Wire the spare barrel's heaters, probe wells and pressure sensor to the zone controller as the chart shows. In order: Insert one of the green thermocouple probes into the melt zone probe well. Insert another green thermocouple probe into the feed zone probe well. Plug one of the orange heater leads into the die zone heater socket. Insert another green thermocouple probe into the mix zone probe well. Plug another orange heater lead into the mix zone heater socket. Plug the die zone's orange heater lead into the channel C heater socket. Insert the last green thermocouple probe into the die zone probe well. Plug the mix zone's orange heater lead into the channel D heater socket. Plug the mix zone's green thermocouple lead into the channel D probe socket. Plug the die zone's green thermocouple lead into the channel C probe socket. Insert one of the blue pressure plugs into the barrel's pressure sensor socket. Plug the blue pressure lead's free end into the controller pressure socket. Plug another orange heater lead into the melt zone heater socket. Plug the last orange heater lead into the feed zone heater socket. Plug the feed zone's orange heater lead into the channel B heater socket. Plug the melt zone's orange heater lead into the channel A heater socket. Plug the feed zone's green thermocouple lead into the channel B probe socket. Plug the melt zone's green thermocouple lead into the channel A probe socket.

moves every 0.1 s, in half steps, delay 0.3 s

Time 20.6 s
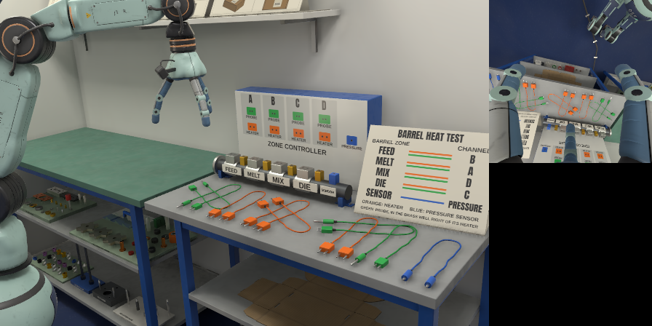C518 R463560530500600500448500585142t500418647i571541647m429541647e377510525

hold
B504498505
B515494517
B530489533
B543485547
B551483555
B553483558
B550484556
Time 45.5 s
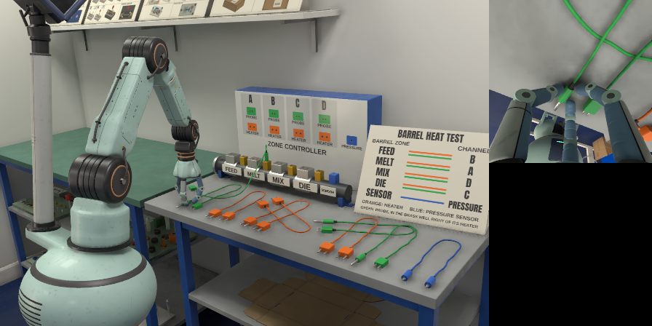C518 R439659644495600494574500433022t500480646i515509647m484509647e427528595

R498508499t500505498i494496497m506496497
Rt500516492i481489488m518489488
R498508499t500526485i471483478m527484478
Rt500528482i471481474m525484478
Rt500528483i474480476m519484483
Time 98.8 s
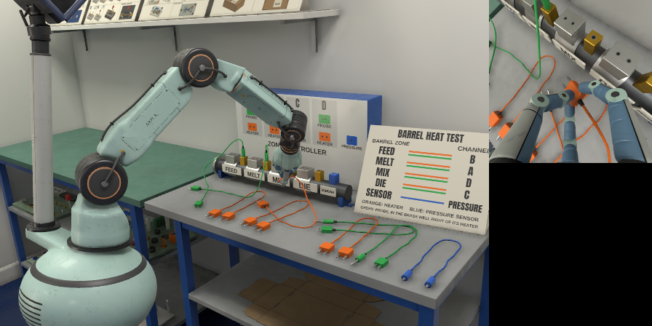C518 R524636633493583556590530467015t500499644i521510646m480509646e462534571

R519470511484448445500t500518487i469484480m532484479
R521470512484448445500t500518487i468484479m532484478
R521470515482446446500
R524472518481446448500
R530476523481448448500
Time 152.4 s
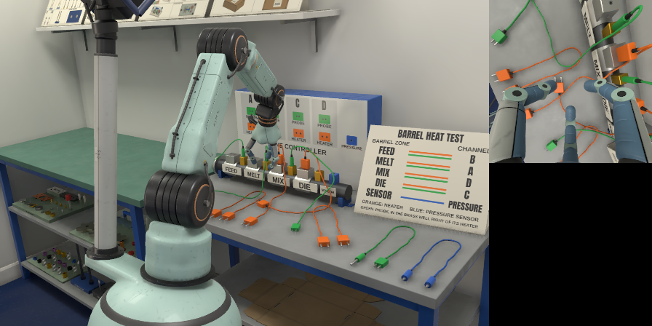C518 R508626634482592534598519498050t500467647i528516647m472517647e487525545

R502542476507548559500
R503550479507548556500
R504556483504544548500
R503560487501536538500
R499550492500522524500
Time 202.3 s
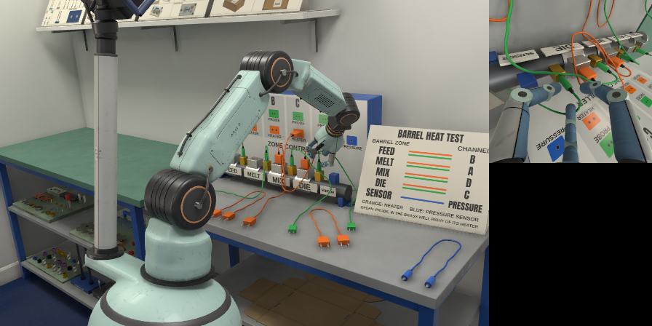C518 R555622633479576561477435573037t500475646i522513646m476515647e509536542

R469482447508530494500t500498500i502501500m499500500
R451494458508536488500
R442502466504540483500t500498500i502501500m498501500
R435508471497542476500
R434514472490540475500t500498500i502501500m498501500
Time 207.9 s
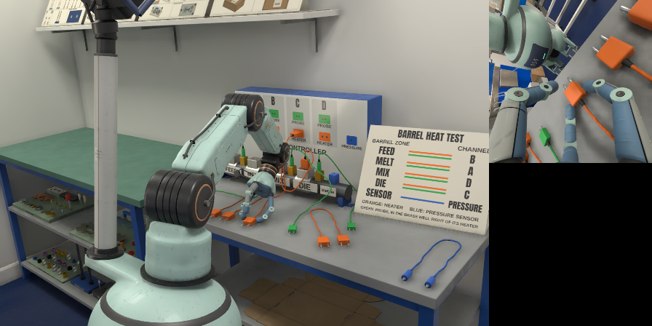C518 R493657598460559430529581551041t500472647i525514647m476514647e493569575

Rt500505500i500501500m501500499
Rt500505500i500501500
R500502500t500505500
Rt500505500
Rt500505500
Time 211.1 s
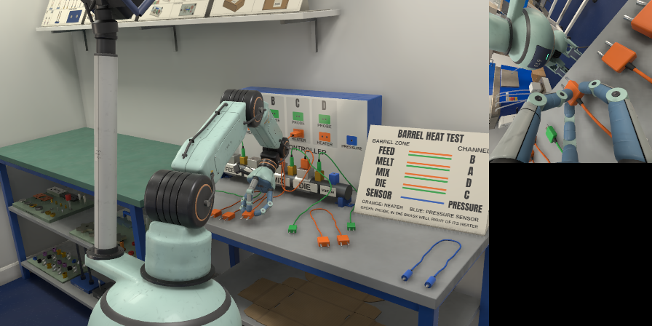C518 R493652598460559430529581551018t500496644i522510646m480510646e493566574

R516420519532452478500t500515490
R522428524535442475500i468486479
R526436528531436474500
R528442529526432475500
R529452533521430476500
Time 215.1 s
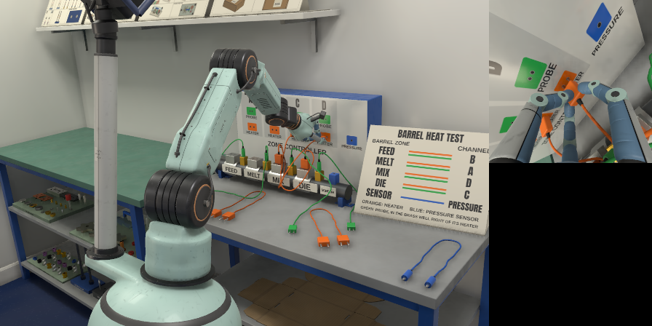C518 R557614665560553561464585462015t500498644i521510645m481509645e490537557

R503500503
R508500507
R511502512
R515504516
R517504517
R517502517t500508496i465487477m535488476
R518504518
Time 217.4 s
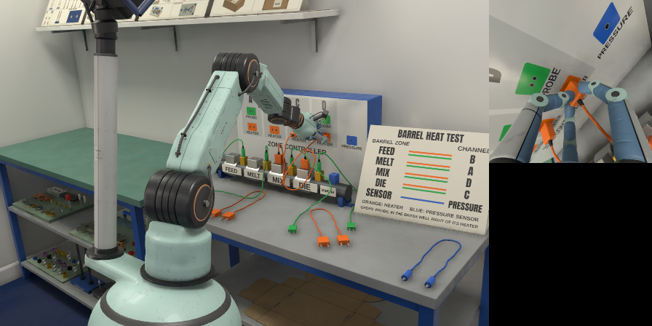C518 R560614667560552561464585462016t500498643i522510646m480510646e491540559

Rt500472502i514510500m486509500
Rt500469502i512509501m485510501
Rt500477502i505505501m492506501
R500500500t500492501i497500500m501500500
Rt500494503i494498500m506497500
Rt500493503
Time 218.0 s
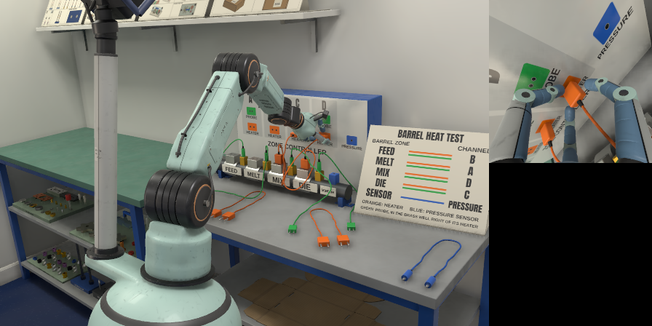C518 R560615667560552561464585462054t500473644i534518646m466519646e491540559

Rt500492503
Rt500491503
Rt500491503
Rt500490503
Rt500489503
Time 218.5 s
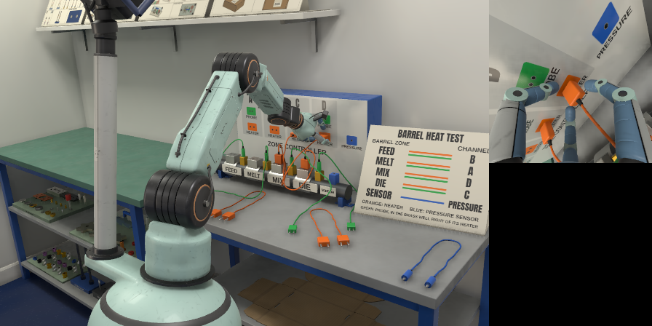C518 R559615667560552561464585462047t500471645i529517646m471516646e491540559

Rt500488503
hold
R498494499t500487503
R491488492t500486503
R479478479
R466470463
R450466444500504503500t500504499
R442470432501510508500t500509498i499499500m501500500
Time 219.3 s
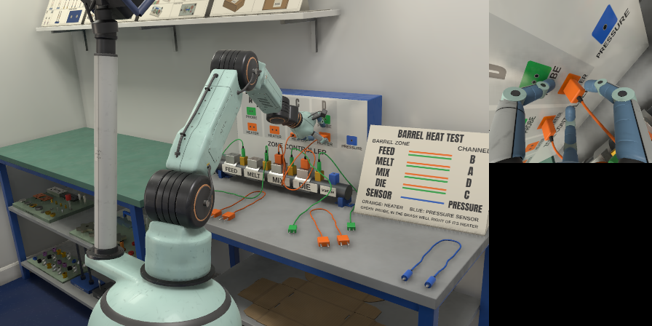C518 R557612665560552561464585462055t500459648i529517646m471516646e489536557

R440484422504524517500t500509498
R442498411509542523500i496497499m504498499
R451508410512556526500t500510497i486492496m514492496
R458514411515568529500t500502499i497499499m502499499
R467520419513572527500t500507498i493496498m507496498
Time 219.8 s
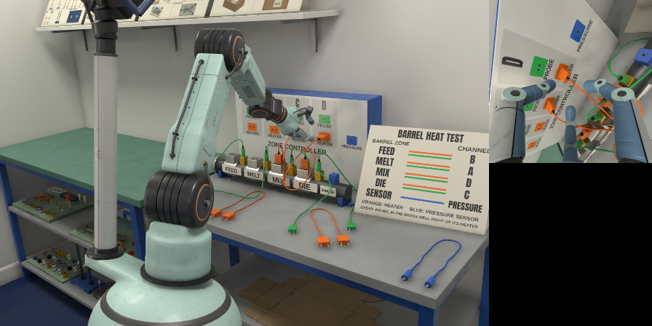C518 R543606646564556552450582473048t500467646i527515646m473516646e481522544

R472524426512574526500t500499501i506504502m494503502
R476526429509576523500t500499502i505503502
R478528434509578521500t500496502i504502502m496502502
R482530438507578519500t500499501i502501501m498501501
R486530440503578518500t500501500i499500500m501500500
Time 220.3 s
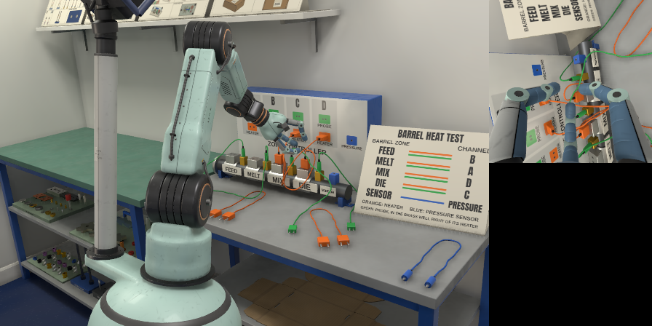C518 R535610625572566519431570519036t500472645i522513645m478513645e476519542

R487534444498578517500i501500500m501500500
R489536446497578516500i501500500
R490540447495578515500i501500500
R492542448493576515500
R493548447487576518500m499500500
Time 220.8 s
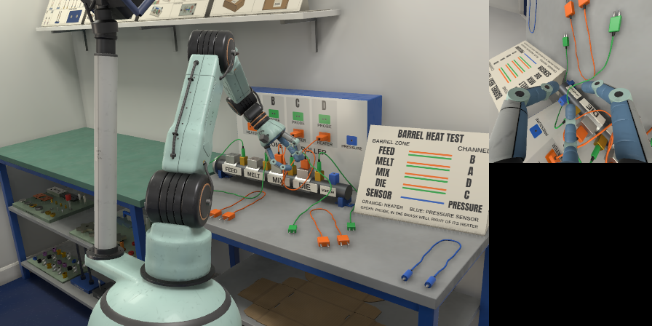C518 R530620606555578469457558569041t500471647i525514646m476514646e479527551

R496554449483574517500i499500500
R498564451477572517500
R498572453477564517500
R497576461479548516500
R497574466478532513500
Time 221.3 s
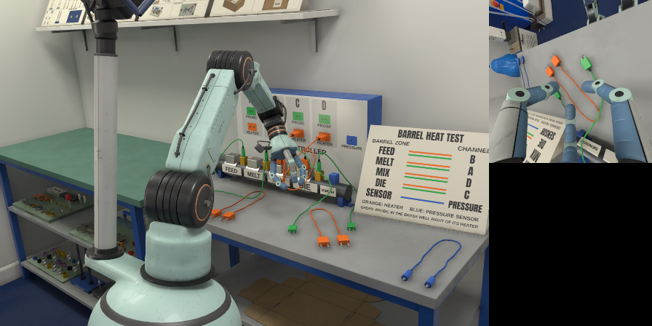C518 R527631592516577438497563578042t500471647i525514646m475514646e487538559

R498556477485516508500
R498536487493504505500
R497518495
R498506499500500500500
hold
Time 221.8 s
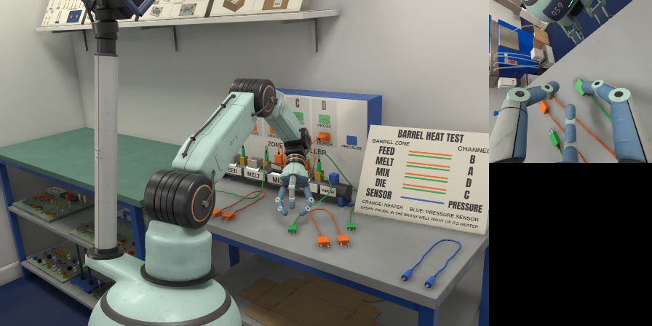C518 R526649583485565425513576563041t500471647i525514646m475514646e501558567

hold
R500510494
R498522490
R498528487
R499528489
R498522490
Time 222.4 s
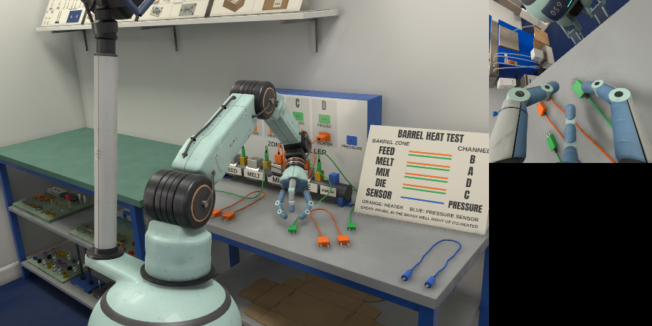C518 R525651582485565425513576563041t500471647i525514646m475514646e501559567

R498516493t500505500i496498500m504498500
R498510496
R500508500t500505500i496497500m504498500
R500508500t500505500i496497500m504498500
R500508500t500505500i496498500m504498500
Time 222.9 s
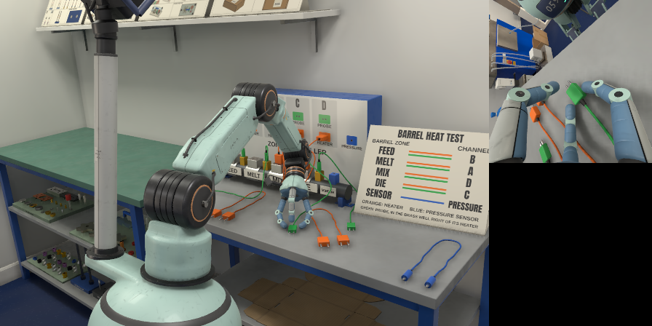C518 R525657579485564425513576563037t500474647i523513647m477513646e502561568

R500508500t500505500i496499500m504499500
R500508500t500505500i500502501m501501501
Rt500505500m500503501
Rt500505500
Rt500505500i500504501
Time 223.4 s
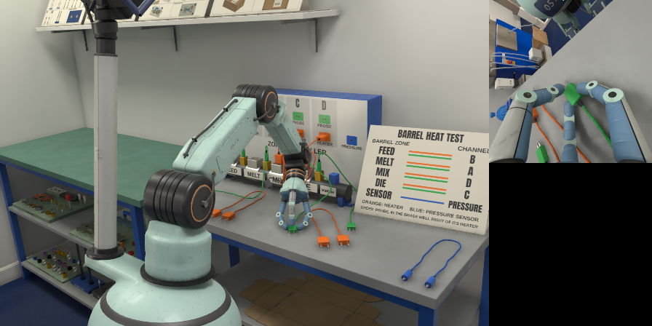C518 R525659580485565425513576563024t500481647i519508646m481508646e502562568

Rt500505500
Rt500505500
Rt500505500
Rt500505500
Rt500502498i496501499m504502499
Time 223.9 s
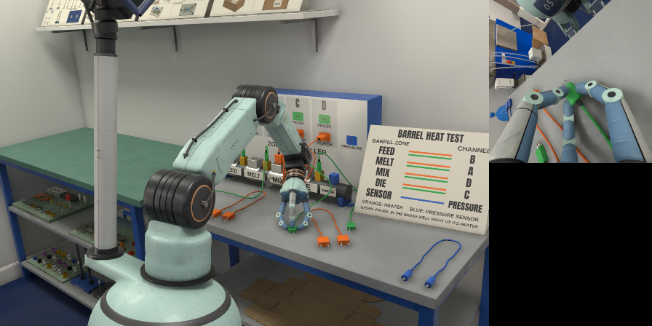C518 R525659580485565425513576563018t500490647i519507646m481507646e502562568

Rt500505496i491499497m509499497
Rt500508494i487496494m513496494
Ri487496495m513496495
hold
R500504500t500507497i487497495
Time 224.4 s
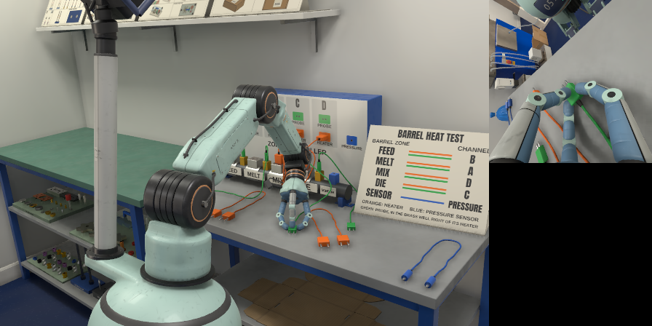C518 R525659580485564425513576563013t500494645i517506645m482507645e502562568

hold
R500498500m513497495
R500492500
R498486499
R498480499t500504498i487496494m514496494
R500476500i486495493
R500476500t500503498
R500484500
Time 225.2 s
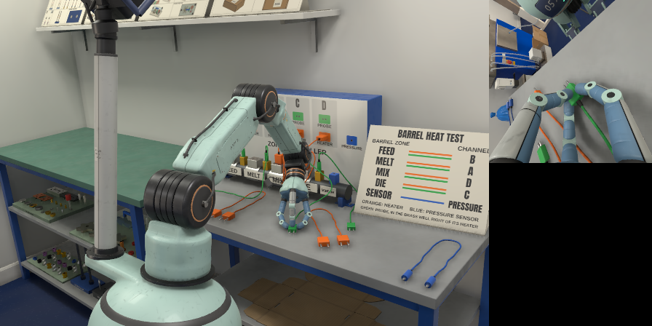C518 R525657579485565425513576563012t500496645i517507646m482507646e501560567

Ri486496494
hold
hold
R502482501503498500500t500508496i480493489m521492489
R502458507508494499500t500512493i474489484m526489484
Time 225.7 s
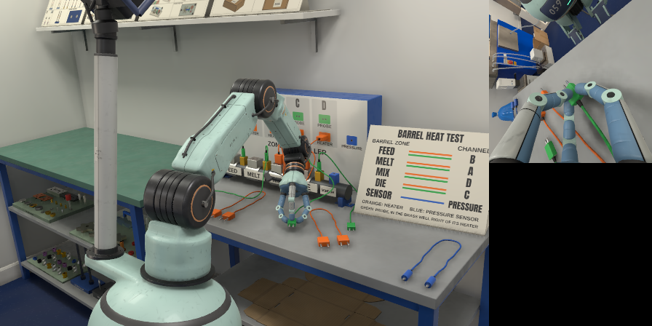C518 R525653579485565425513576563012t500496644i517507646m482507646e501558567

R500430516518480497500i473489483
R499410526527462497500m526490483
R500406534534446497500m527490483
R502412541535436499500i473490483
R503422545531430498500
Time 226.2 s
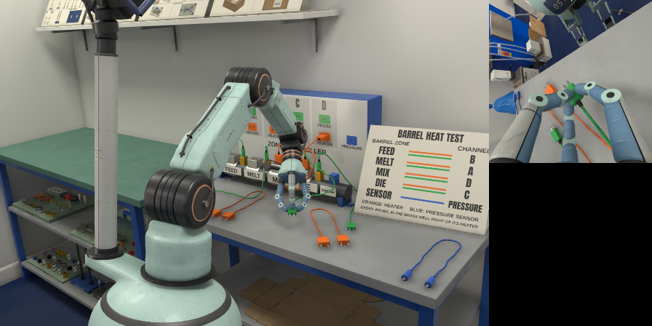C518 R525640583497574433503567574010t500497644i517506646m483507645e495544561

R505428549527428497500
R507436551522428495500
R508442552519426493500
R510446556516424490500
R511450557513422488500
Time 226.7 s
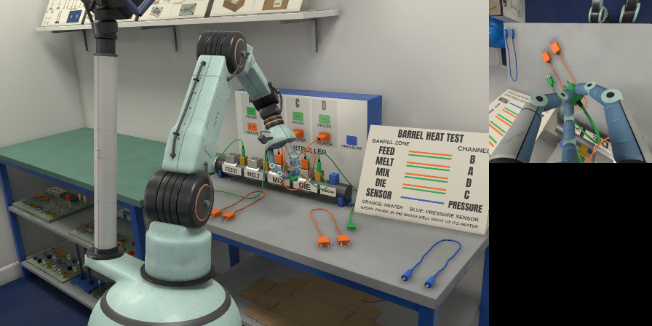C518 R527619597532588466453546576010t500497644i517506646m483507645e482523545

R514454560510424485500
R516458564507426482500t500509494i472491482m527491483
R521460568504424477500
R524464571501426474500
R527466576499428473500
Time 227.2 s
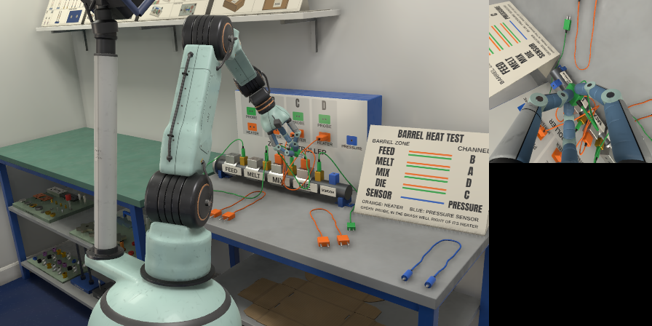C518 R532606614552585507418548532010t500497644i517506645m483507645e476515534

R532470580498428469500
R539478586496430465500
R545484592496434462500t500509496i472492483m528492483
R551494594496444465500
R555502592499456470500
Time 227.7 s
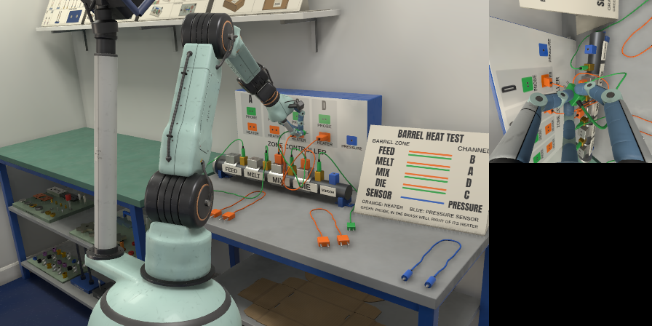C518 R538597634556572540428567481010t500497644i516506645m483507645e477515533

R554512581503474479500t500508495
R550516567505488485500
R539514547
R528510526
R515506510503502500500
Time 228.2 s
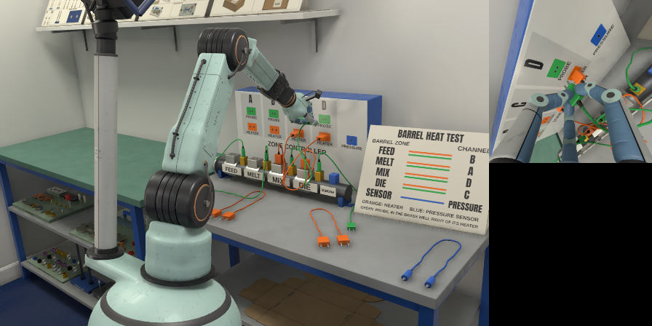C518 R552597659553558562462581456010t500497644i516507645m483507645e486526547

hold
Rt500507496m528492483
hold
hold
R502500504t500506496i471493482
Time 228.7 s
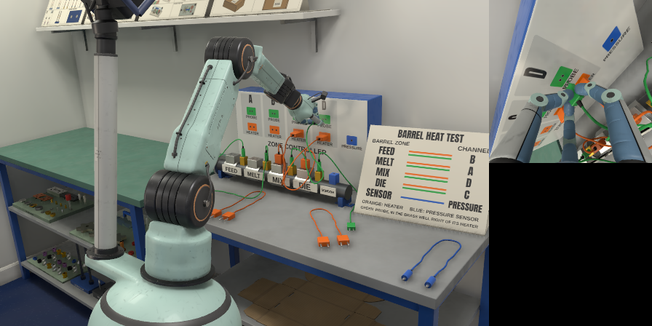C518 R556599663554557562463582457010t500497644i516507645m483507645e488529550

R505498507t500506497
R509498511503502500500
R512498510
R511498512
R511498512
R508500509t500506497
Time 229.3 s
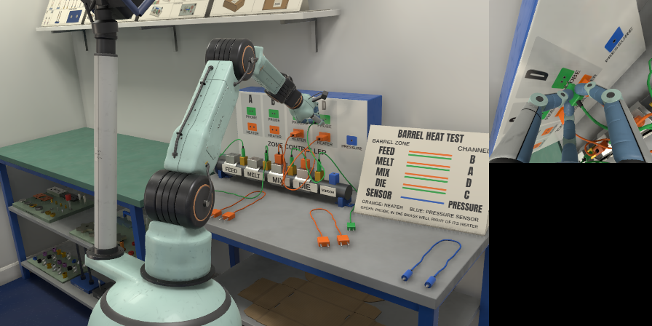C518 R557599664554556562462583458010t500497644i516507645m483507645e489531552

R506500505m529492482
Rt500505497
hold
Rm529492482
hold
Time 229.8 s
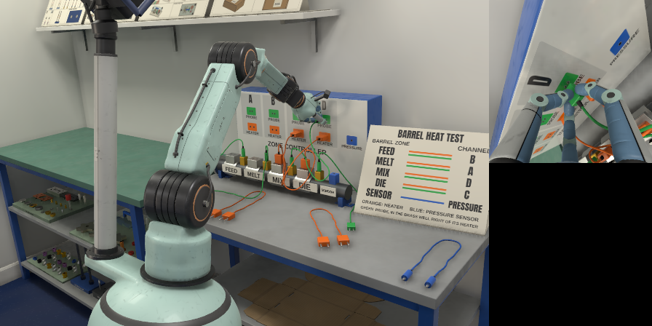C518 R559598666554556562462583458010t500497644i516507645m483507645e490533553

R503500505
R508502509
R512504513
R514506517i470492481
R517504520t500504498m529492482
R516504519
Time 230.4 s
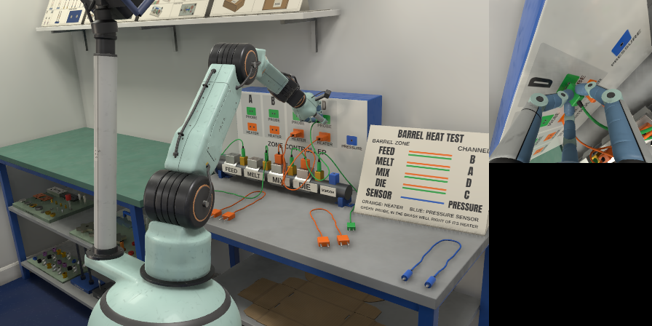C518 R560598667554556562462583458010t500498644i516508645m483508645e490534554

Rt500512491i476487486m524488486
R506506508t500512492
R503504503
hold
Rt500511493i475489486
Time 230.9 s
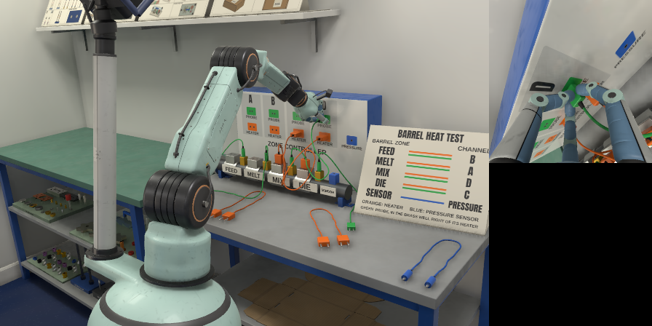C518 R561598669554556562462583458009t500500642i517508645m483508645e491535555

hold
hold
R502504501
R500504500
hold
R502502504t500509494i481492490m519492490
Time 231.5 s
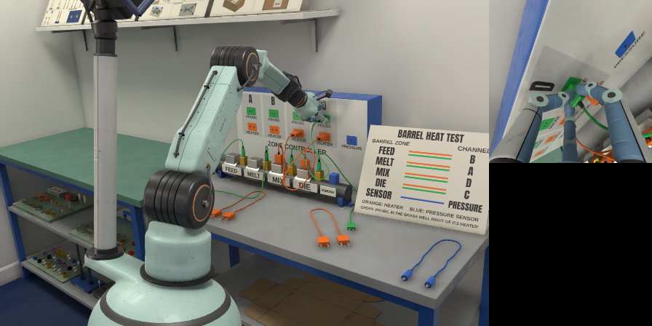C518 R561598668554556562462583458009t500499643i517507645m483508645e491535555

Rt500503498i493497497m507497497
Rt500499500i501500500m499500500
Rt500497500i502501500m497501500
R503504503t500495500i503502500m496502500
Rt500477502i511509500m488509501
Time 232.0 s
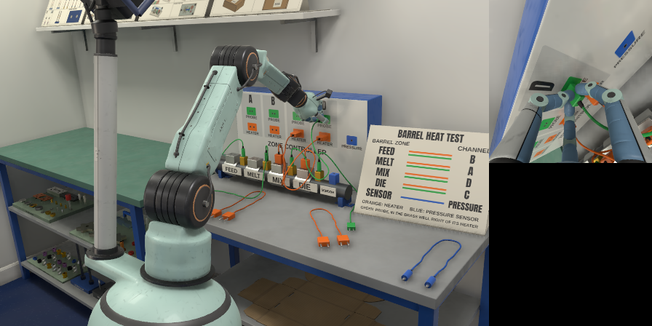C518 R561598668554556562462583458010t500498643i517507645m483508645e491535555

Rt500471502i512510500m490508501
Rt500479502i506505501m496504501
Ri498500501m503500501
Rt500488505
Rt500487505
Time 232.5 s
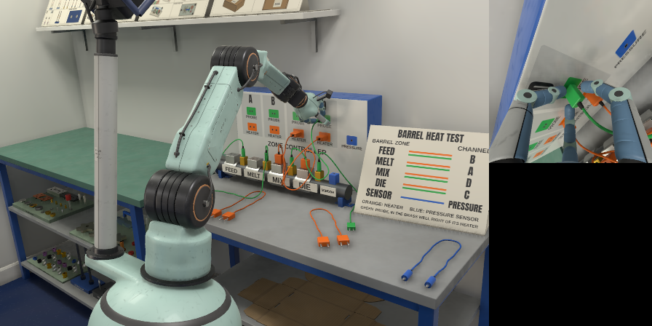C518 R561599668554556562462583458041t500479642i529516646m472515646e491535555

Rt500485506
Rt500484506
Rt500483506
Rt500481506
Rt500480506
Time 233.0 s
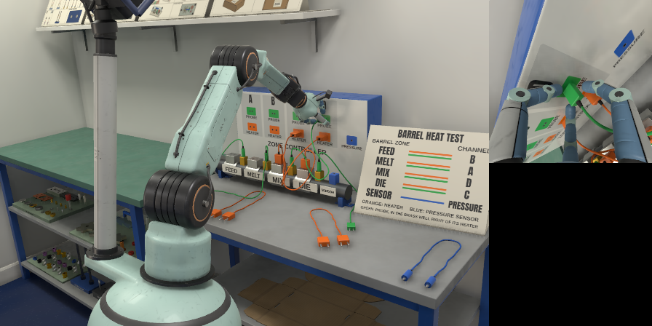C518 R560599668554556562462583458038t500477644i525514647m475515647e491535555

Rt500479506
R505498507t500478506
R502494501t500477505
R495488493t500476505
R483474480t500477504
R470466464499500502500
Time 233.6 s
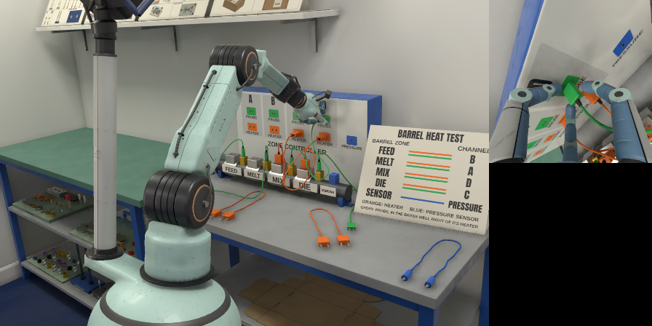C518 R560598667554556562462583458039t500475646i525514647m475514647e490534554

R459466444498504506500t500491501
R453472426498510509500t500511499
R460488408496524517500t500516498
R472508397495542525500t500515497
R488522400495556530500
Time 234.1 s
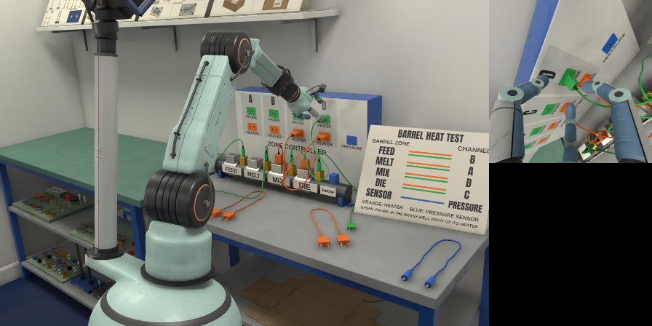C518 R552591656555558561459581459052t500456650i525514647m475515647e484522543

R503532405498568533500
R512536415498574530500
R517538422499576526500
R522540429499578523500
R525542434497578519500
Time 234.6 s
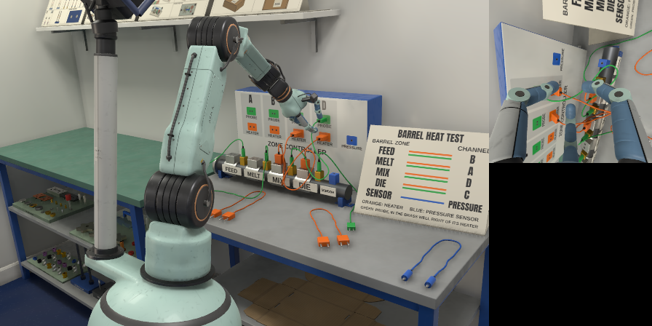C518 R550596629561574529425566490042t500471647i525514647m475515647e480517536

R524544439496580517500
R525546443495580515500
R527546444495580512500
R528548445493580508500
R530552447492578506500
